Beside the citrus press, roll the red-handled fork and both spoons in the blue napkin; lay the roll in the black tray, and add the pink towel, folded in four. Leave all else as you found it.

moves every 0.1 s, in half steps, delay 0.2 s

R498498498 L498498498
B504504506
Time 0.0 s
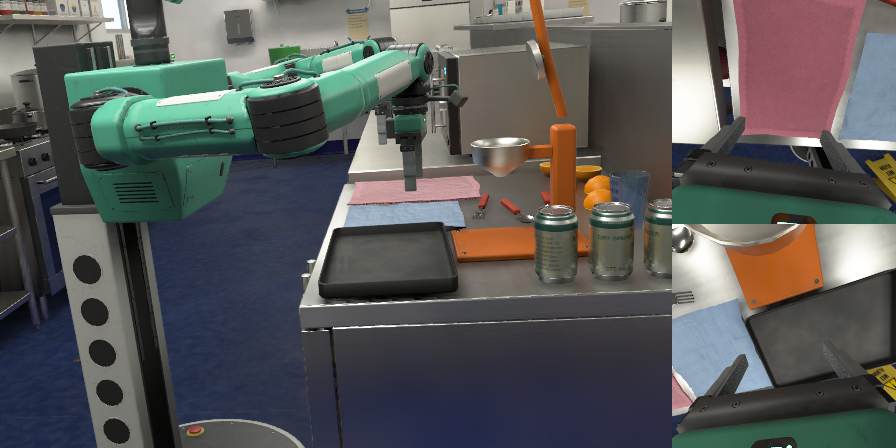C515 R529570570499600500479500402110e479525493 L525567695500600500480500402110e463526763

B513512520
B524522535
B529528543
B527526538
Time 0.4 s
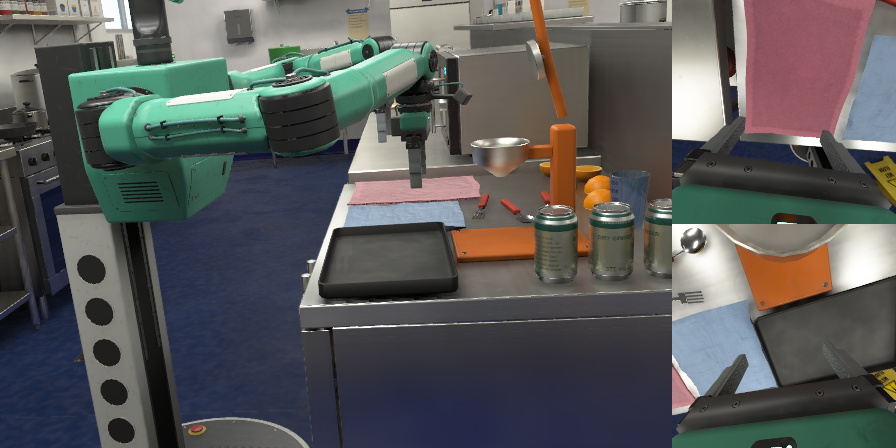C515 R536570580500600500485500401110e491526502 L525566704500600501485501401110e461526769

B517516524
hold
hold
hold
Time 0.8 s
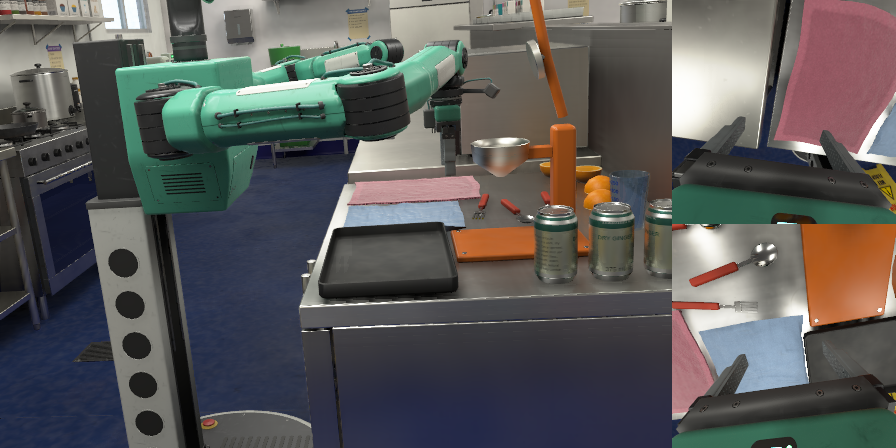C515 R549570599499600499492499400110e508525515 L528568723499600500493499400110e457526780

hold
hold
L501502504
hold
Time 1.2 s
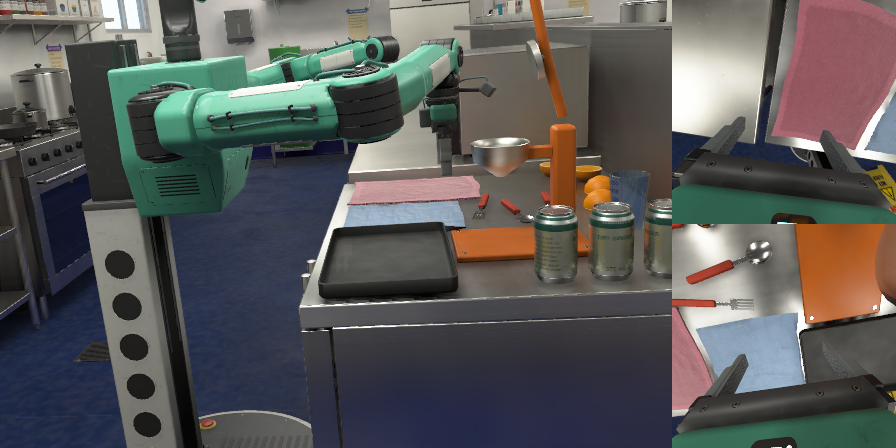C515 R548570598499600500492499400110e508525515 L527567721499600500493500400110e457526780

hold
hold
hold
L510502482500508500496
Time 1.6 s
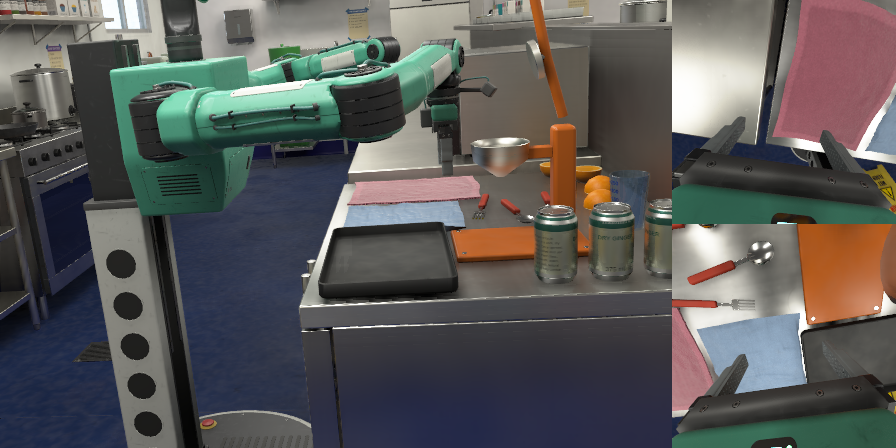C515 R548570598499600500492500400110e508525515 L527567721500600500493500400110e457526780

L521506457500518500486
L539512428500530500500
L551518408500538500490
L560520396500544500500
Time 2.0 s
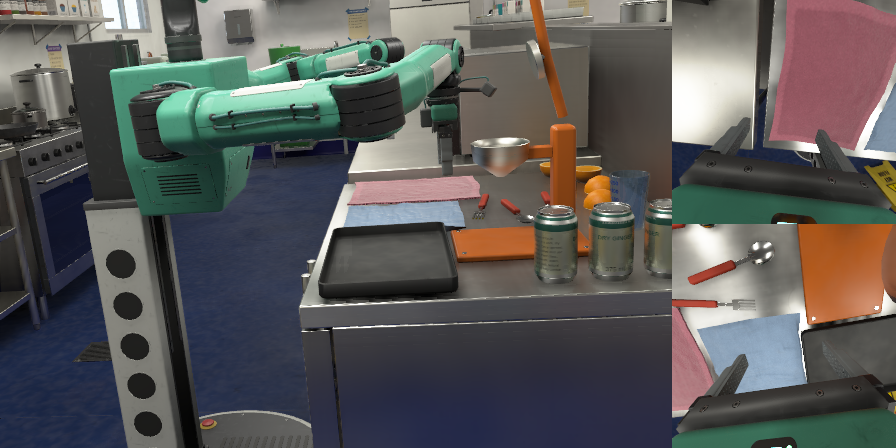C515 R548570598499600499492499400110e508525515 L532569713499600500481500402096e466525777

L560520392500548498489e611488433
L561520390498548498500e607488425
L560520392498546498490
L560520392500546500500
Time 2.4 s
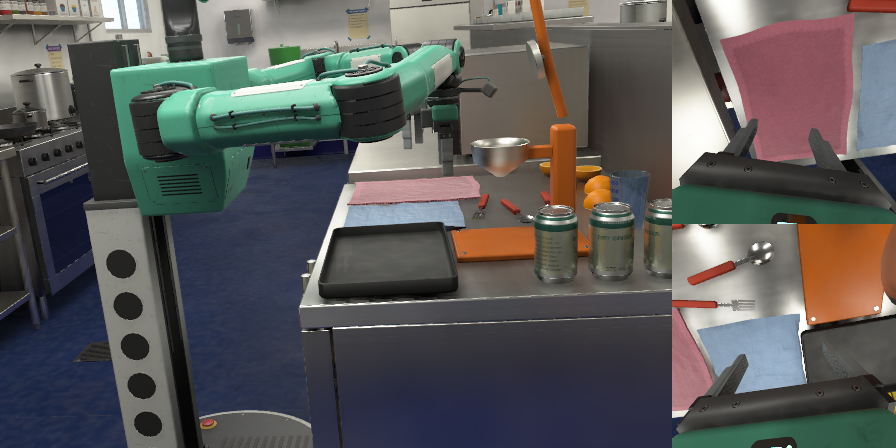C515 R548570598499600499492499400110e508525515 L545574691499600500450500414075e488523764

L563520390500548498490
L563520390498548498500e585504401
L560520394498546498493
L557518399498542498500
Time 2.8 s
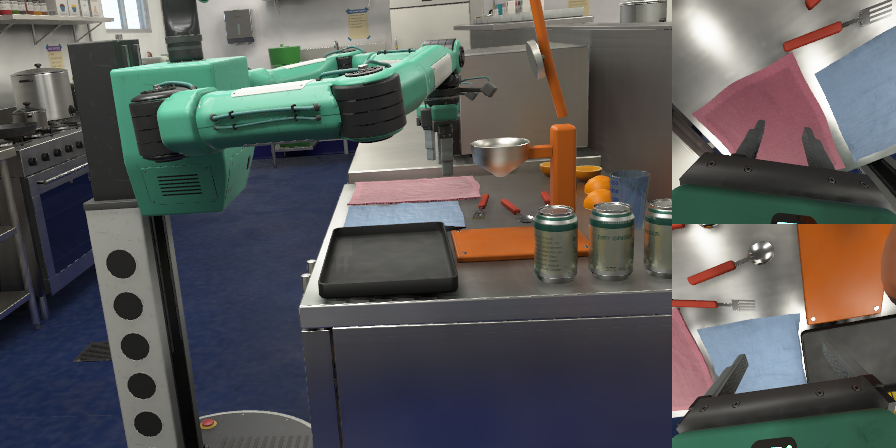C515 R548570598499600499492499400110e508525515 L559578668499600500423500436055e507523745

L554518405500538498496
L553518411500534498500
L552516415500532498495e542506404
L549516416498530498500
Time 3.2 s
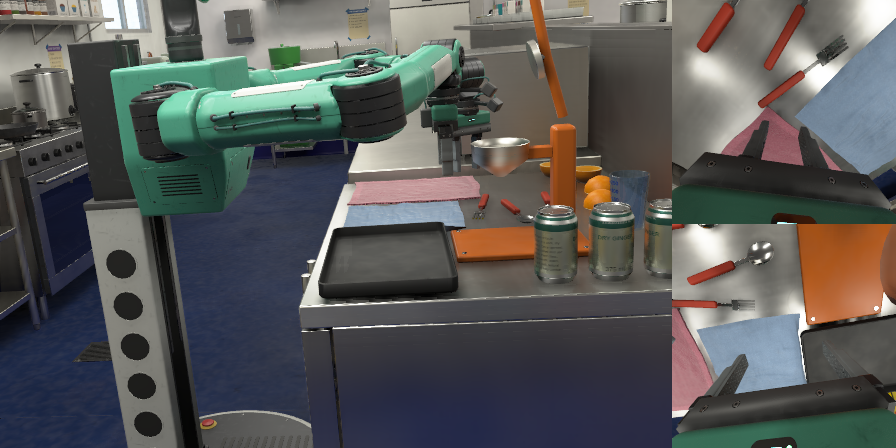C515 R548570598499600500492499400110e508525515 L571583648499600501408500460044e519526725

L549514418498528498496
L549516416498528500500
L549514420500528498500
L537512436500524498500
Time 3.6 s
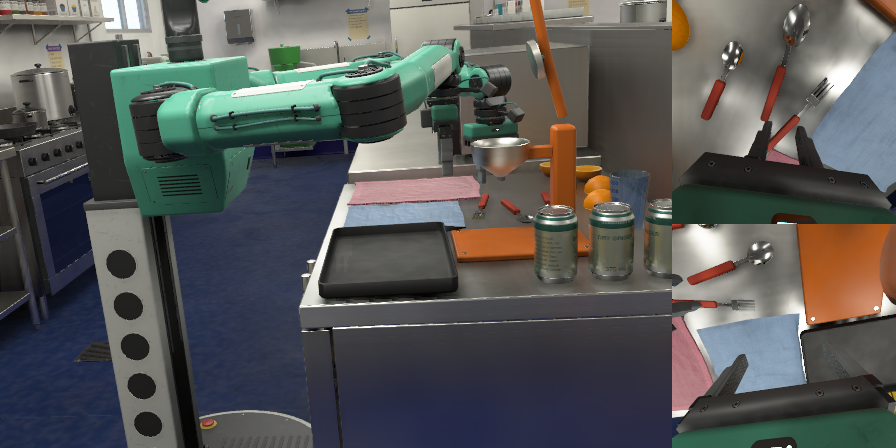C515 R548570598499600500492499400110e508525515 L582587630499600500402499481035e526528705

L527506456500516498500
L514500480498508498500
L503498495498502498497
L500498502500500498497
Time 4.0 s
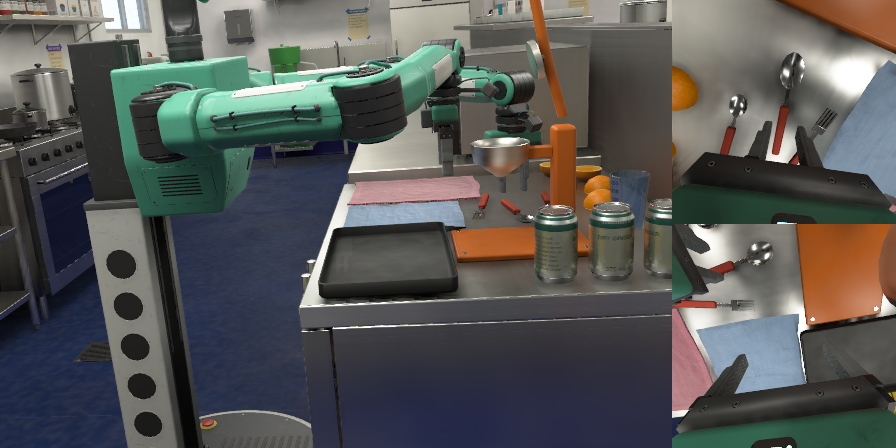C515 R548570597499600500492500400110e508525515 L588589620499600500400499494035e528530691

L498498502500500500500
hold
L498498502
hold
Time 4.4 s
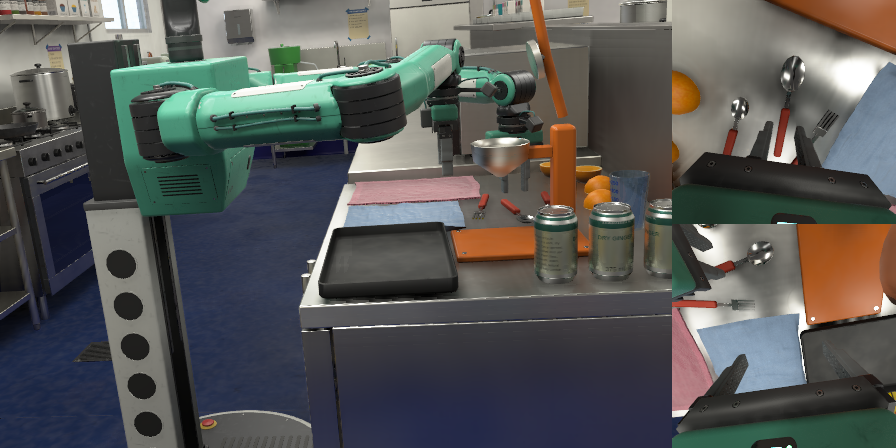C515 R548570597499600500492500400110e508525515 L588589620500600500400500494032e528530691

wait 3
L495496503
hold
L498496502
hold
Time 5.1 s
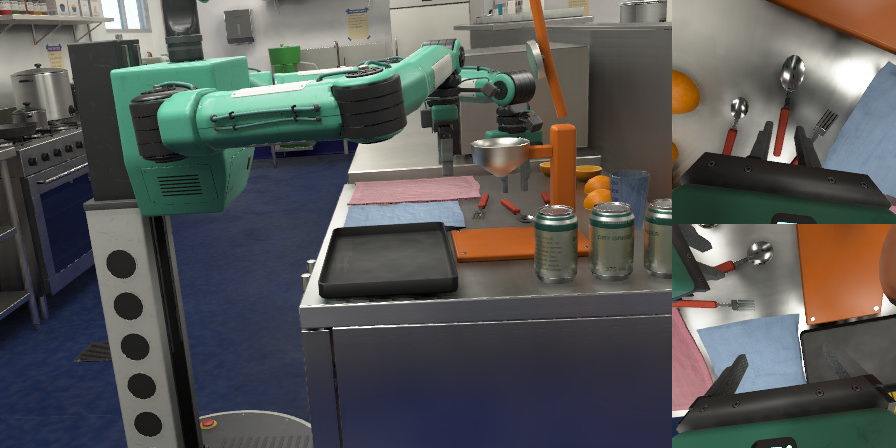C515 R548570597499600500492500400110e508525515 L588589620500600500400500494032e528530691

hold
L500518502e499508494
L502540502e500516492
L500550502
L500548500
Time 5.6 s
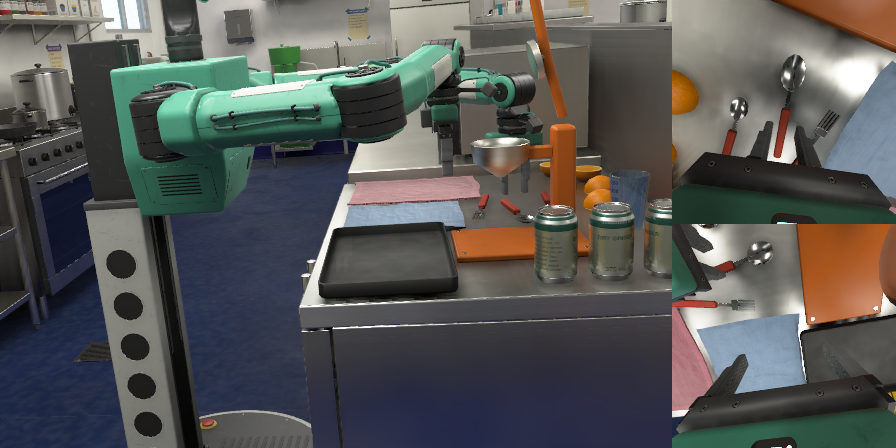C515 R548570597499600500492500400110e508525515 L588592620500600500400500494032e528531691

L498536500
L496528499
L498516502
hold
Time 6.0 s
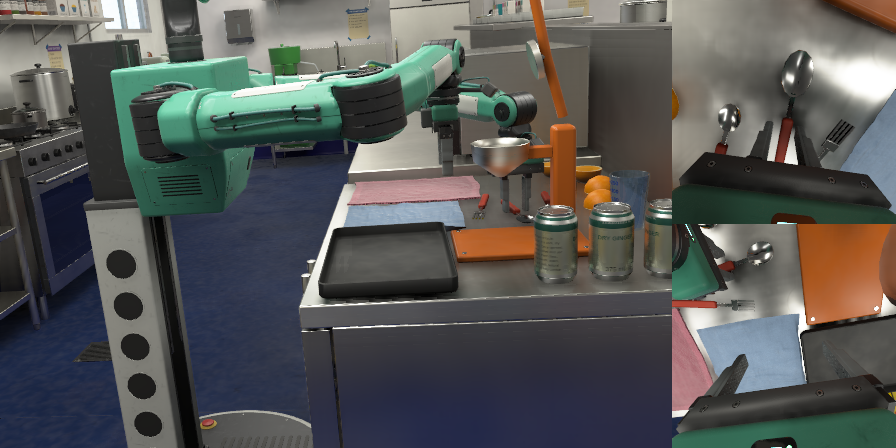C515 R548570597499600500492500400110e508525515 L588601620500600500400500494032e528536690

hold
hold
hold
L498500502500500500468
L498496502
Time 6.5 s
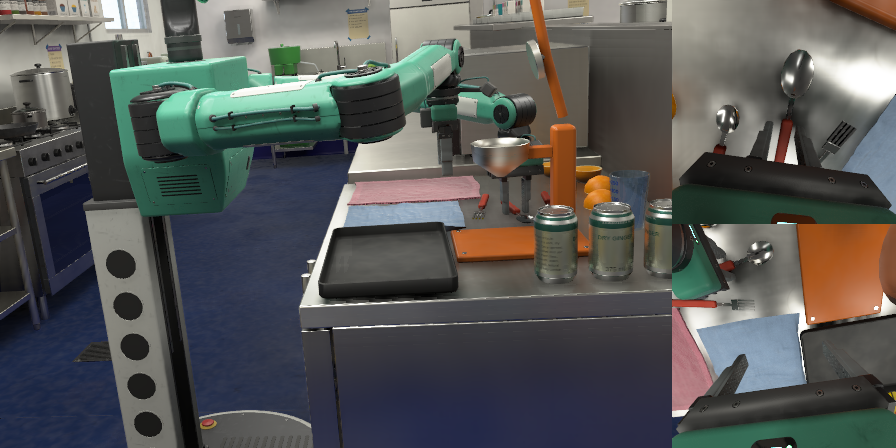C515 R548570597499600500492500400110e508525515 L588601620500600500400500494032e528536690

L498494502
hold
hold
hold
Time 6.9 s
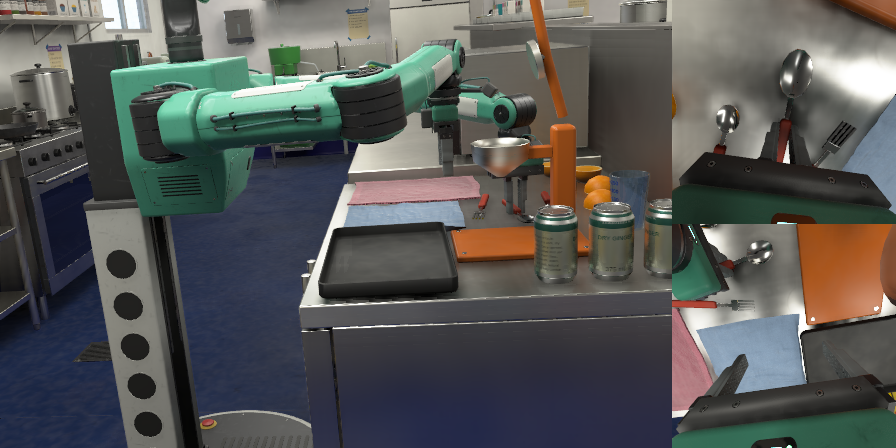C515 R548570597499600500492500400110e508525515 L588601620500600500400500494014e528536690

hold
hold
L498474502
L496450501
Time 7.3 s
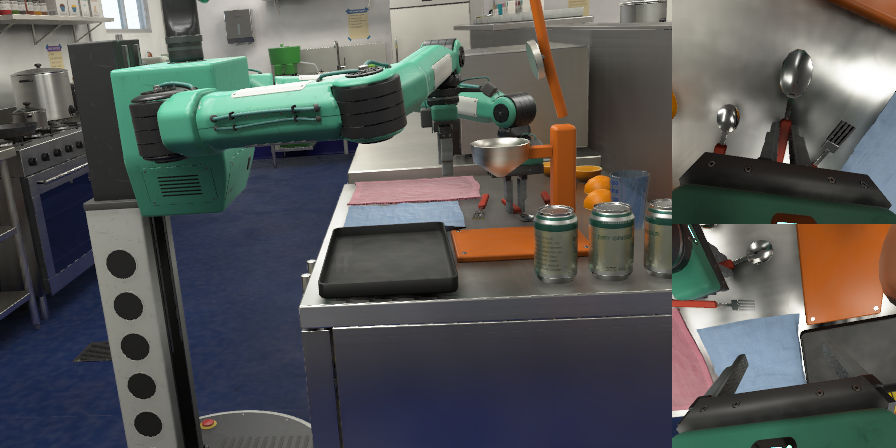C515 R548570597499600500492500400110e508525515 L588600620500600500400500494014e528536690

L479432502500502500500
Re502500502 L454430505500504500500e496462528
L417448508500510500500e494466552
L382476511500514502500e488484571
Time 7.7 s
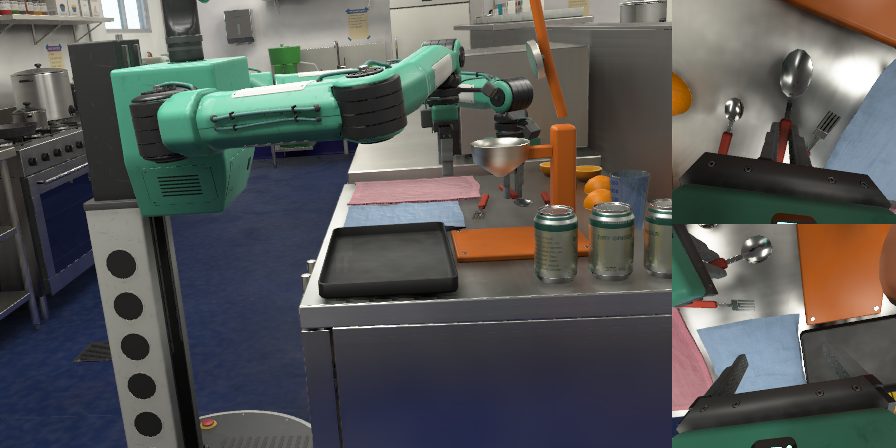C515 R548570597499600500492500400110e508525515 L584588620500600500400500495014e528529695

L363496513500514502500e489500567
L400500511500510502500e491500543
L453500503e497502514
hold
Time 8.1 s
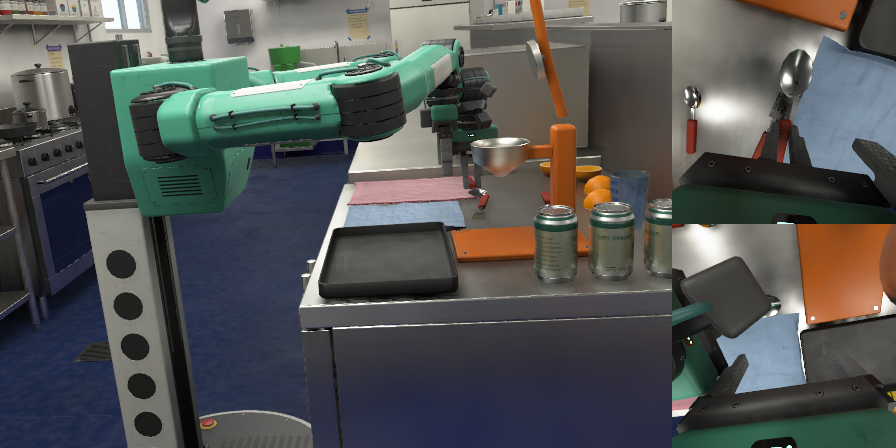C515 R548570598499600500492500400110e508524515 L561585622500600500400501504014e525526708

hold
hold
R485498485500504500492
R471502464500508500477
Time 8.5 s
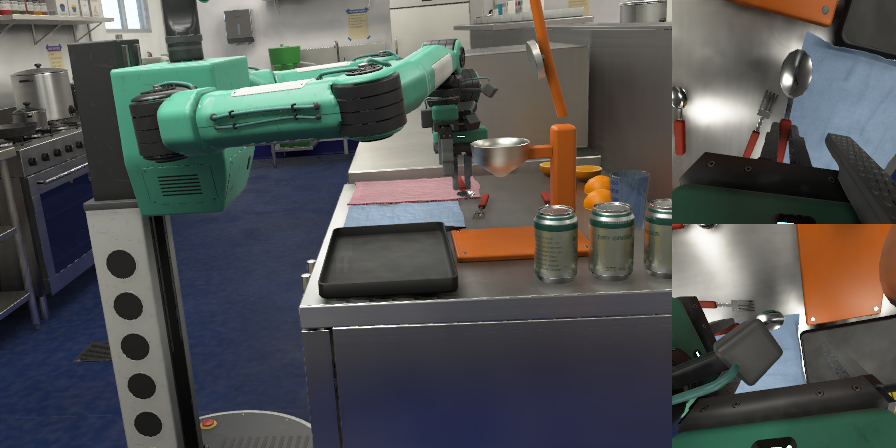C515 R548570597499600500492500400110e508525515 L560586622500600500400500505014e525527708

R455506442500514500500
R446508432500520500490 L496498499
R456506444500534500500 L490500500
R470504467500548500491 L481500502
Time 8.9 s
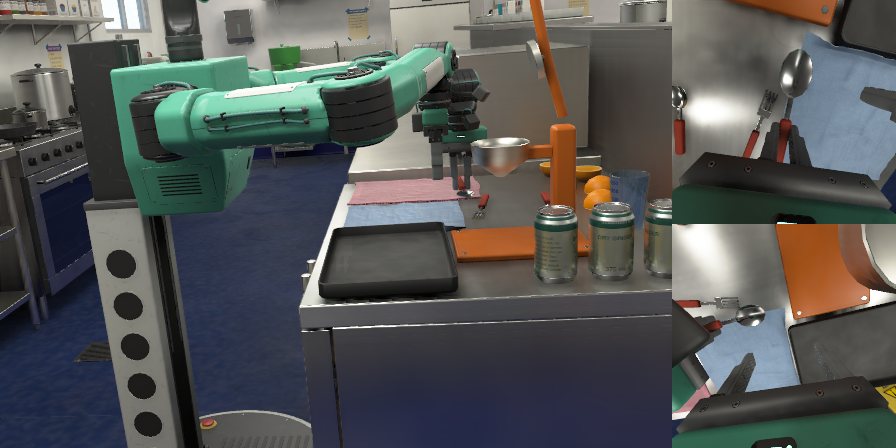C515 R540571587499600500483500402077e502526504 L560586622500600500400500505014e525527708

R481504484500556500500 L473502505500502500500
R484504489500560500491 L462504507
R484502489500560500500 L454504505500502500500
R484502489500560500491 L448504506500502500500
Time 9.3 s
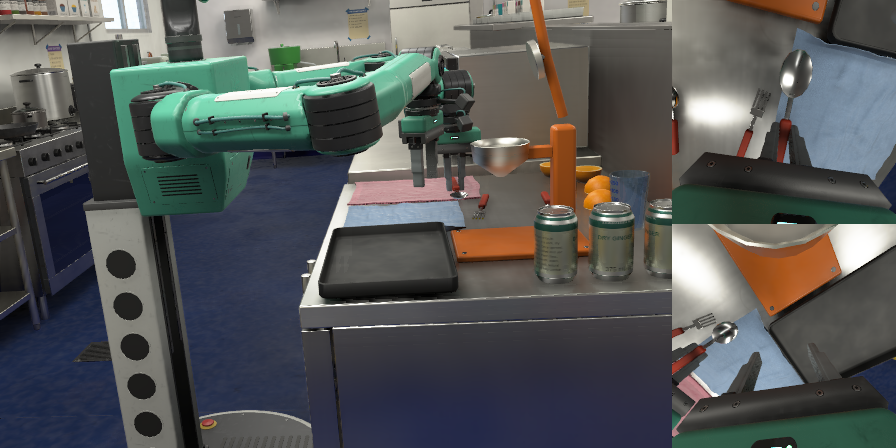C515 R535573582499600500447500415059e497527498 L555587623500600500400500506014e525527711

R484504489500560500500 L446506505500502500500
R484504491500560500491 L446506505500502500500e495498513
R484504491500560500500e490500488 L450506504
R484502489500562500491e489498485 L458502504500502500500
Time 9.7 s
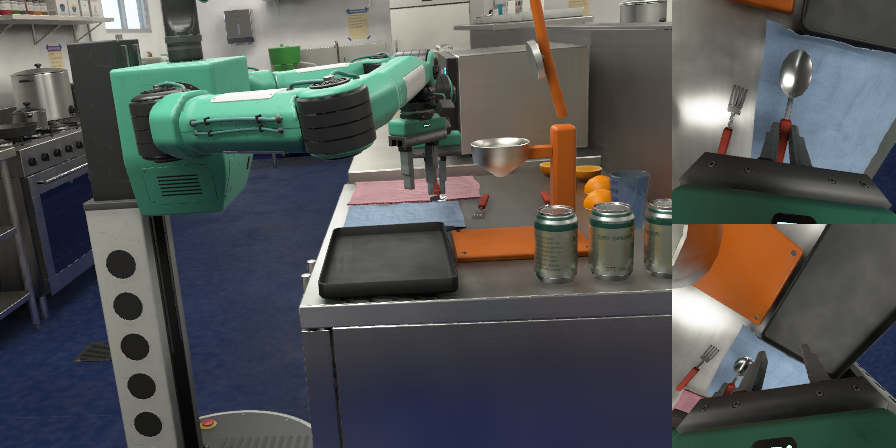C515 R532574579500600500416500446041e495528495 L544588624501600500400501507014e524527714

R484502489500562500500e489496485 L469500502
R482508490500560500494e489502485 L477504504e499514506
R485502491500552500500 L489500502
R487502493500542500500
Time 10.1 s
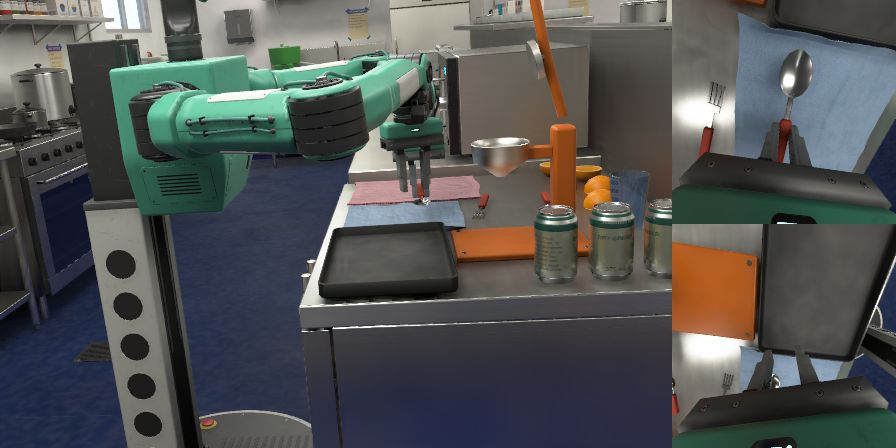C515 R529575577500600500401500488026e492527492 L537589624501600500400501508014e523527716

R492500498500524500500
hold
R498498502500502500500
hold
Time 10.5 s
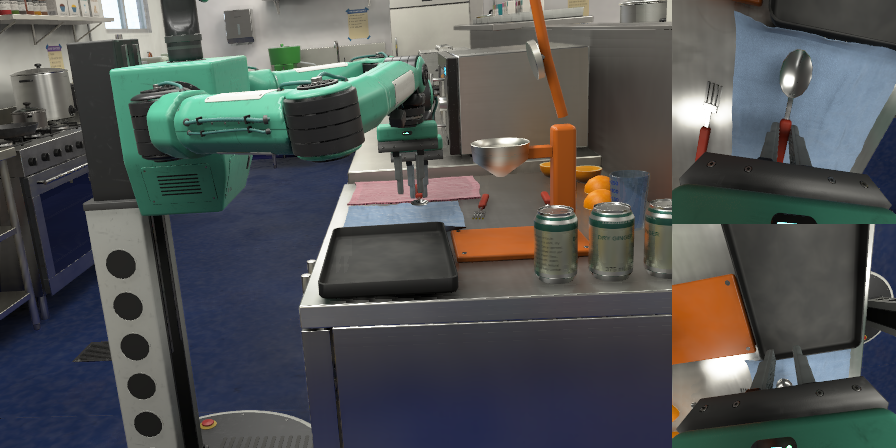C515 R527576576500600500400500508026e491527491 L537589624500600500400500508014e523527716

hold
hold
hold
R498496502
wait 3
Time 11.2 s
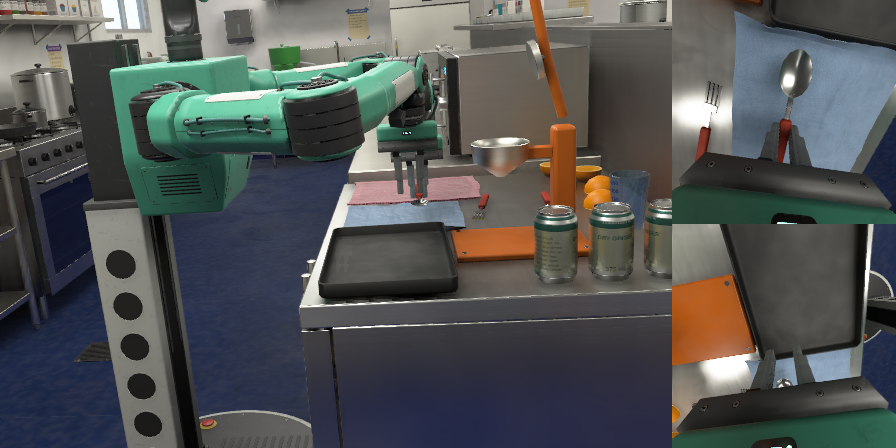C515 R527575576500600500400500508026e491527491 L537589624500600500400500508014e523527716

R498498502 L487514505
L478530510500502500500
L478538510
L484536507
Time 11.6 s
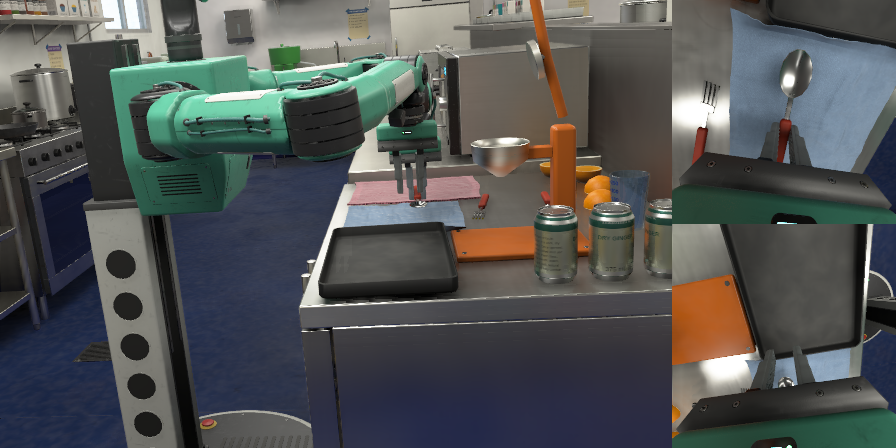C515 R527575576500600500400500508026e491527491 L535592625500600500400500508014e523529717

L491534504
L495528503500500500517
L498516502
hold
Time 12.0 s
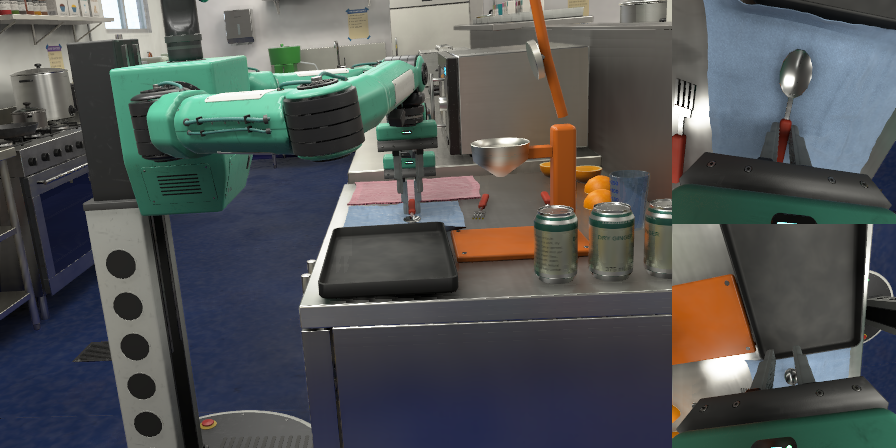C515 R527575576500600500400500508026e491527491 L533600626500600500400500509021e523533717

hold
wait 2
L498478502
L500458502
Re502500502 L504440503e500466502
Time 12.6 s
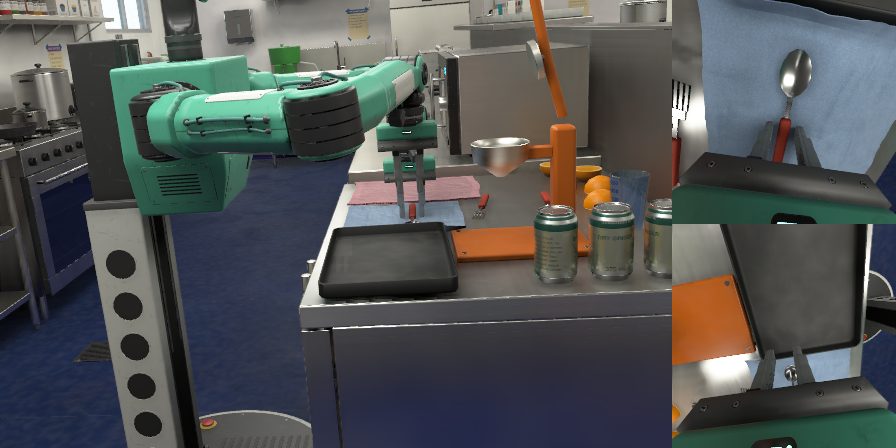C515 R527575576500600500400500508026e491527491 L533600626500600500400500509031e523533717

L515436505500502500500
L550454514500506500500
L587480526500512500500
L611496535500516500500
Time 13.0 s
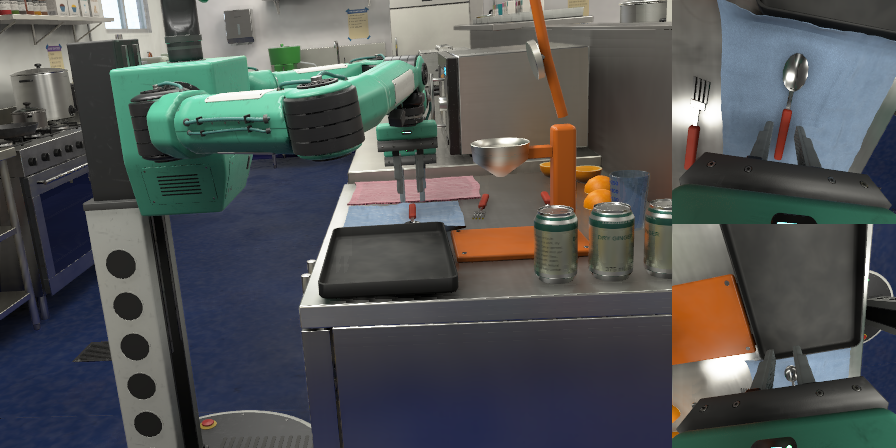C515 R527575576500600500400500508026e491527491 L534590626500600500400500509031e522528718

L617502536500516500500e500500498
L613502535500516498500
L602500531500514498500
L579500524500512498500
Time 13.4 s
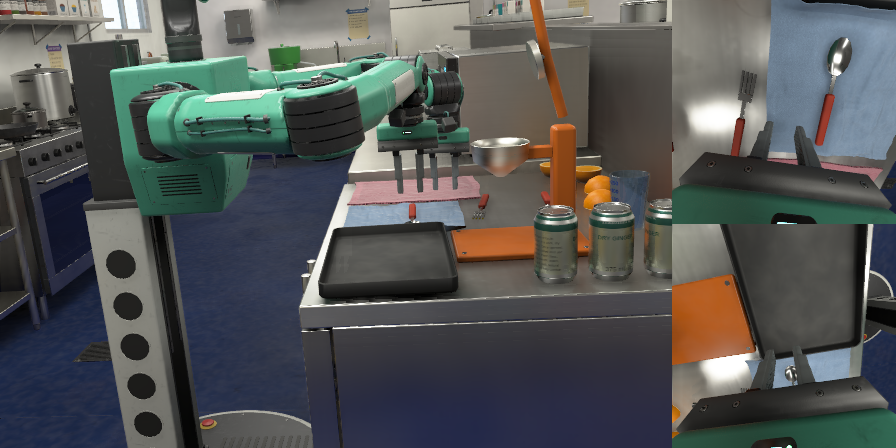C515 R527575576500600500400500508026e491527491 L559588634499600500402499520031e522527718

L552500516500508498500
L525500507
hold
hold
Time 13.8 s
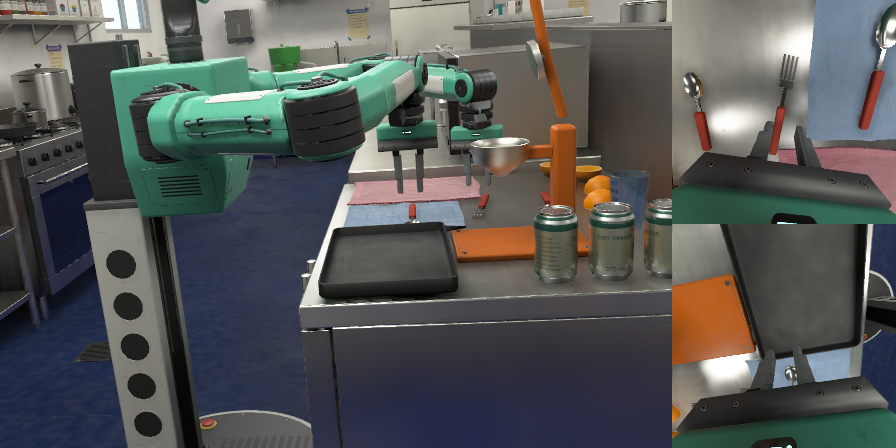C515 R527575576500600500400500508026e491527491 L573588638500600500404500527031e523528716

hold
L498498502
hold
L498500502
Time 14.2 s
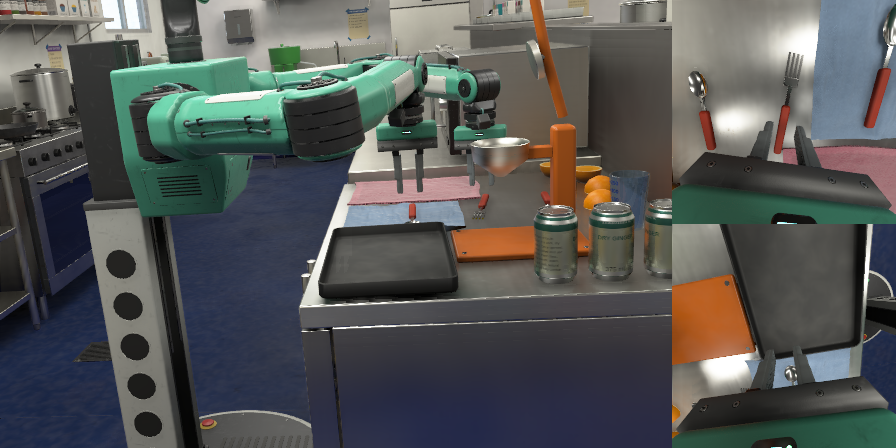C515 R527575576500600500400500508026e491527491 L574588638500600500404500528031e523528716

L498516498
L499532496500502500500
L499546496
L498546498e504520489
L498540500
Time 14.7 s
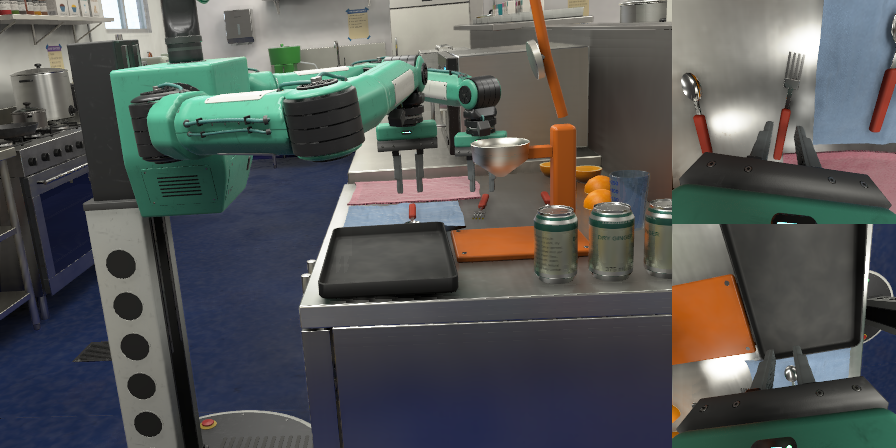C515 R527575576500600500400500508026e491527491 L574594637500600500404500529031e523532715

L498524500
L498514502
hold
hold
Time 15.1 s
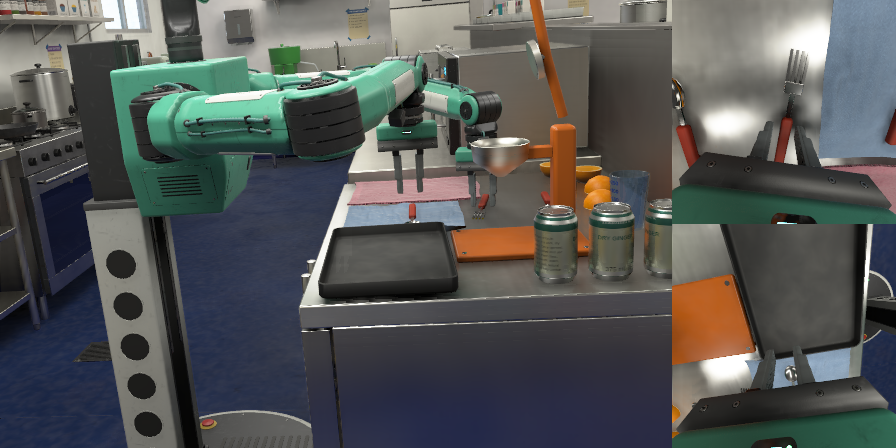C515 R527575576500600500400500508026e491527491 L574600637500600500404500529031e524534714

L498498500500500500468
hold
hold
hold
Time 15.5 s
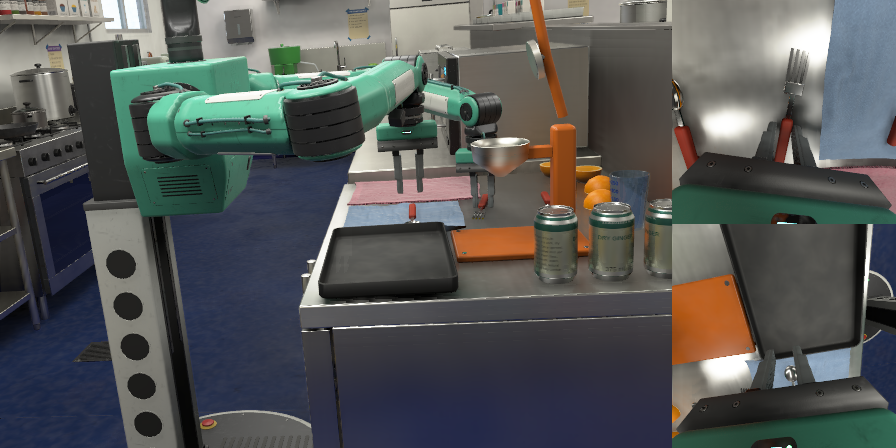C515 R527575576500600500400500508026e491527491 L574601637500600500404500529015e524534714

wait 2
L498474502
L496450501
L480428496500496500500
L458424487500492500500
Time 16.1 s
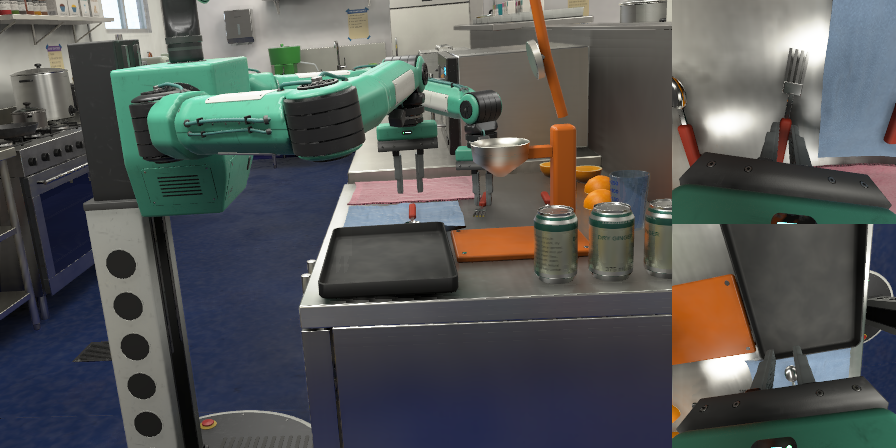C515 R527575576500600500400500508026e491527491 L574596637500600500404500529014e523532715

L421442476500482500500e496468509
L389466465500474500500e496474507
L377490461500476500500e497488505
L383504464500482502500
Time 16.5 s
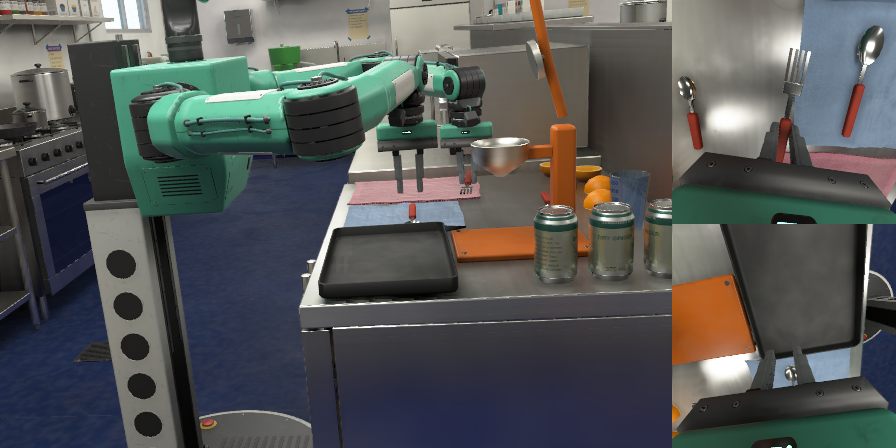C515 R527575576500600500400500508026e491527491 L559584632501600500401501517015e522526717

L407512473
L436510481
L467506491
L486502497
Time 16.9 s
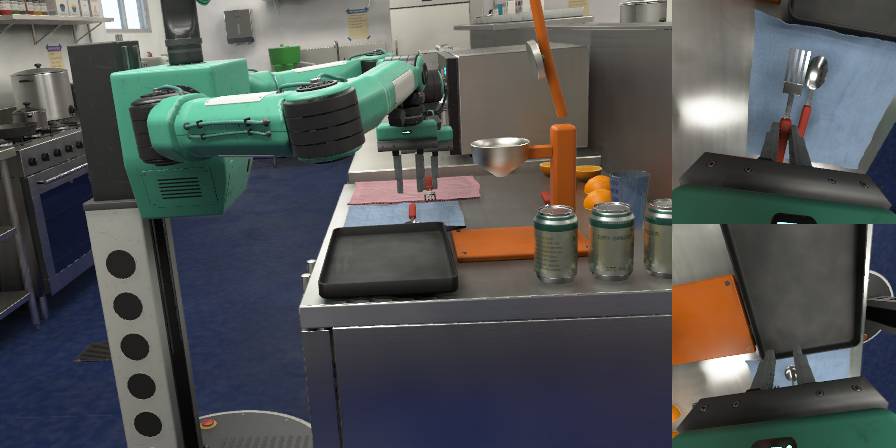C515 R527575576500600500400500508026e491527491 L540586626501600500400500509014e522526717

hold
hold
hold
L483510503
L467524504
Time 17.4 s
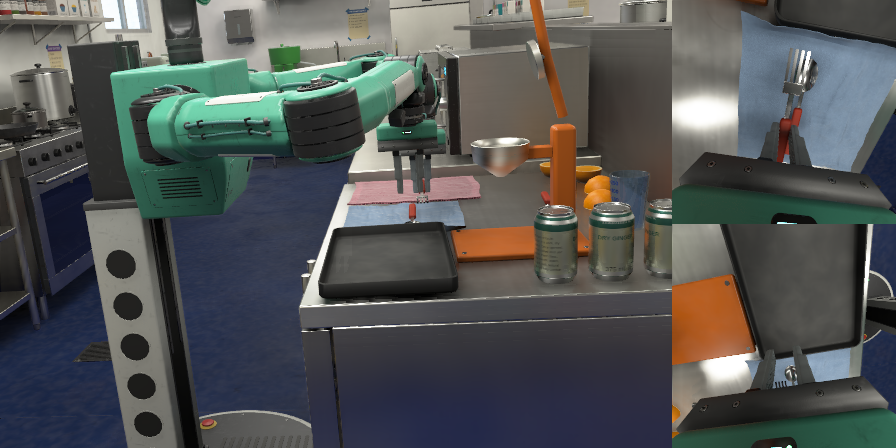C515 R527575576500600500400500508026e491527491 L539586625500600500400500509014e523526717

L465532503500502500500
L473534503
L485532503
L491530502500500500517
